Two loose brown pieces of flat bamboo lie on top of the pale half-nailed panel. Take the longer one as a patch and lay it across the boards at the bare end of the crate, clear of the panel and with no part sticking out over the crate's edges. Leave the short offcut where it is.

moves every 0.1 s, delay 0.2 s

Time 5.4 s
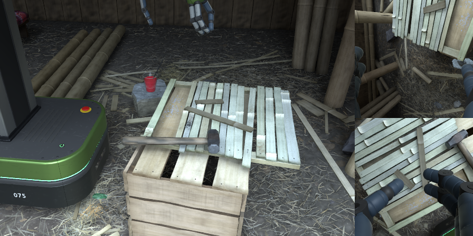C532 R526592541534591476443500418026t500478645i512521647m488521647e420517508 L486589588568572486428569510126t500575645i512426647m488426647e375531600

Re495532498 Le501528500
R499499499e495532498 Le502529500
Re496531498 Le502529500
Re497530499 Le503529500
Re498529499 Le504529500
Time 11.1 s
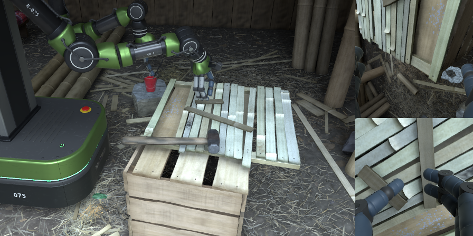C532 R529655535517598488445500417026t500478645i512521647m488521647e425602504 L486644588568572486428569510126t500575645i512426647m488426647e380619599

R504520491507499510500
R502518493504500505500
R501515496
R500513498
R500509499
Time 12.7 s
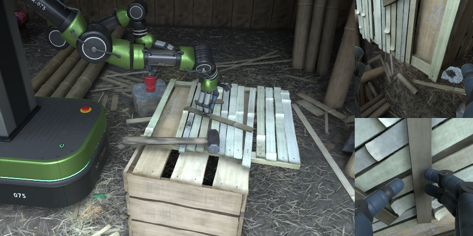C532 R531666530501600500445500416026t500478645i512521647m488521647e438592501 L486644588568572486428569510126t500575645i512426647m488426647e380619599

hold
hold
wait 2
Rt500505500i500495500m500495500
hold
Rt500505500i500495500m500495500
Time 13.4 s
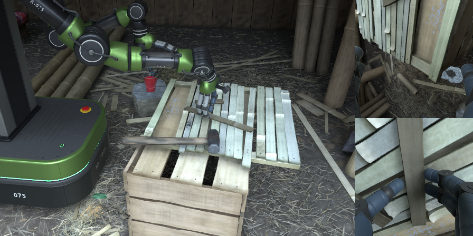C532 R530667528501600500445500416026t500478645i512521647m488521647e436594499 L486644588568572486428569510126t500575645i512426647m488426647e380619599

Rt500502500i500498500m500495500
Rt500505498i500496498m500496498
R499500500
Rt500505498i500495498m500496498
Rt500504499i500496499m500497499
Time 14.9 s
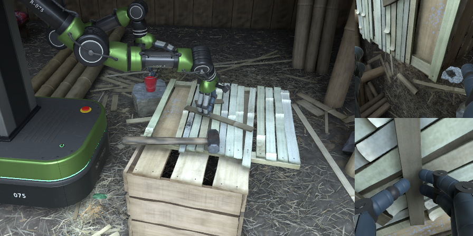C532 R529666528500600500445500416011t500486644i512514646m488514646e436594499 L486644588568572486428569510126t500575645i512426647m488426647e380619599

R496461491
R491460478500498500500t500514493i500488495m500489495
R485465463500496500500
R479477450500493501500t500515493i500487495m500487495
R475487441500491501500
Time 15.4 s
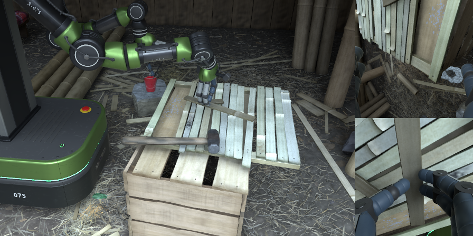C532 R528653524501600500446501416011t500486644i512514646m488514646e433597498 L486644588568572486428569510126t500575645i512426647m488426647e380619599

R473495437500490501500t500517492i500486494m500486494
R472499435500490500500
R472500434500490500500t500518491i500485493m500485493
R472500434500490500500
R472500434500490501500t500520490i500483493m500483493
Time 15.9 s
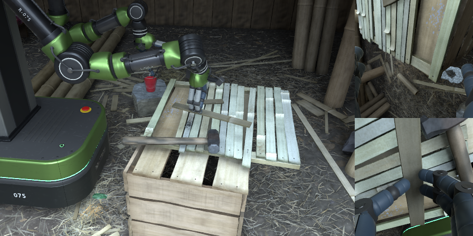C532 R518649500501600500457501410011t500486644i512514646m488514646e425603488 L486644588568572486428569510126t500575645i512426647m488426647e380619599

R473500434500490501500
R473501434500489501500t500521489i500482492m500482492
R473503435500490500500
R475512441499492500500t500522488i500481491m500481491
R478524449
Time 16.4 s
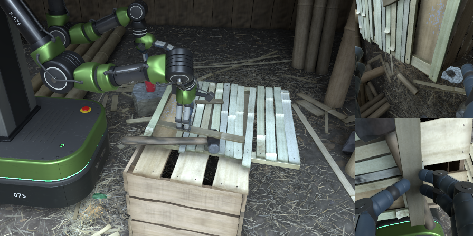C532 R507649474501600501470501404011t500486644i512514646m488514646e419606479 L486644588568572486428569510126t500575645i512426647m488426647e380619599

R484536464t500524487i500479490m500480490
R490543478
R495543490t500525486i500478490m500478490
R498539496500500500500
R499532499t500526485i500477489m500477489
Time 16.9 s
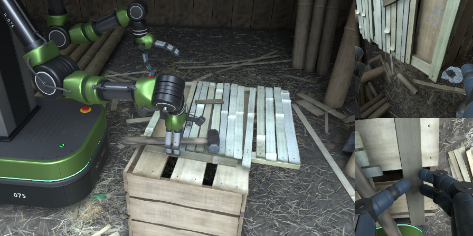C532 R500661457500600500476500403011t500486644i512514646m488514646e415607472 L486644588568572486428569510126t500575645i512426647m488426647e380619599

R500526500
R500518500
R500512500
hold
hold
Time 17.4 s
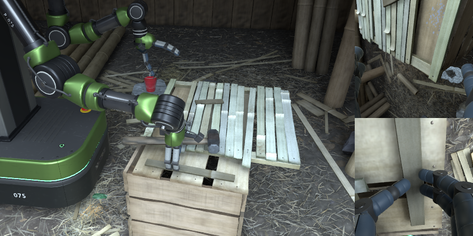C532 R500673457500600500476500403011t500487644i512515647m488514647e416607472 L486644588568572486428569510126t500575645i512426647m488426647e380619599

R499503501
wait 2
Rt500523487i500480490m500480490
Rt500507496i500495496m500495496
Rt500488501i500511500m500511500
Rt500481502i500517501m500517501
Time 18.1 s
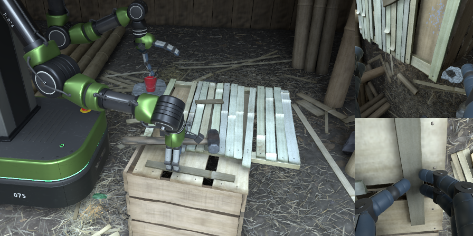C532 R500673457501600500476500403011t500486644i512514646m488514646e416607472 L486644588568572486428569510126t500575645i512426647m488426647e380619599

R499501500t500480503i500520502m500520502
Rt500489501i500511501m500511501
Ri500503500m500504500
hold
Rm500499500
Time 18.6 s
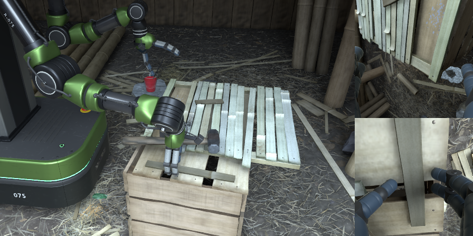C532 R500674457500600500476500403048t500467646i512532647m488532647e416607472 L486644588568572486428569510126t500575645i512426647m488426647e380619599

Rt500501500
R500498500
R500497500
R500493500
R499489500
R497481500499500498500
R495471501498500493500
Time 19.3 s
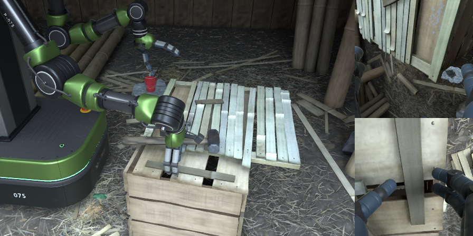C532 R500673457500600500476500403047t500467646i512532647m488532647e416607472 L486644588568572486428569510126t500575645i512426647m488426647e380619599

R491462502497500487500
R485456503496500482500
R480455504495500480500
R478458505495500480500
R479464505496500483500
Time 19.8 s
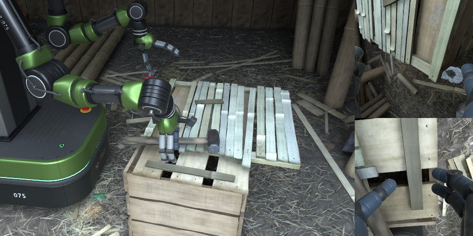C532 R497660457515599497476500403047t500467646i512532647m488532647e407611475 L486644588568572486428569510126t500575645i512426647m488426647e380619599

R481471504497500486500
R486480503498500489500
R491488502
R496495501499500497500
hold
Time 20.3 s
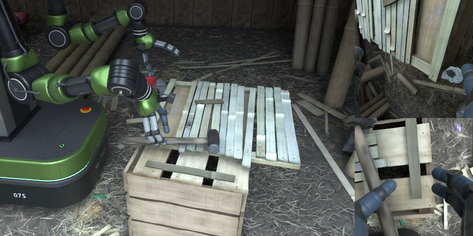C532 R490647459535593492476500403047t500467646i512532647m488532647e391617481 L486644588568572486428569510126t500575645i512426647m488426647e380619599

hold
hold
hold
hold
R500500500
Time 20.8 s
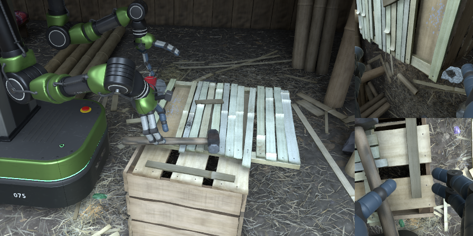C532 R490646459537593491476500403047t500467646i512532647m488532647e389617482 L486644588568572486428569510126t500575645i512426647m488426647e380619599

hold
hold
hold
hold
hold
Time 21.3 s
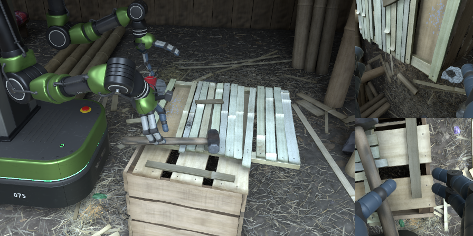C532 R490646459537593491476500403047t500467646i512532647m488532647e389617482 L486644588568572486428569510126t500575645i512426647m488426647e380619599

done
